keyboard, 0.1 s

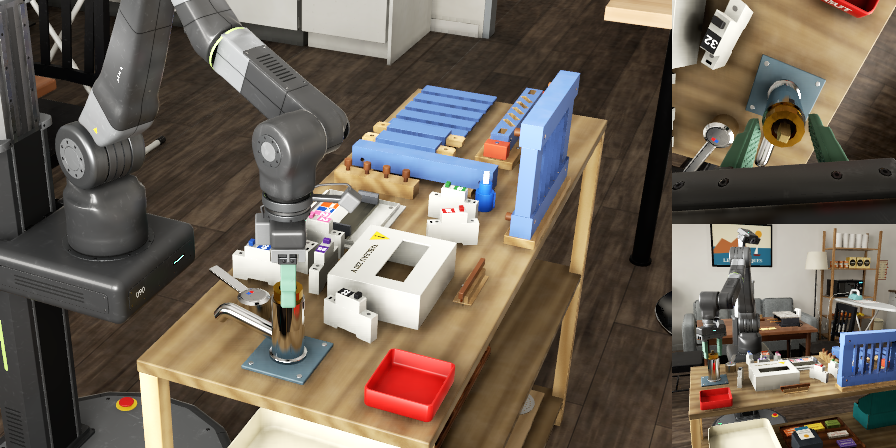R -53 802 1313, 0 100 0, 5 0 -100, 51. Base. Camera 1773, 1 47 88, 100 -2 0

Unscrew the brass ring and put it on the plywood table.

> d1 e11
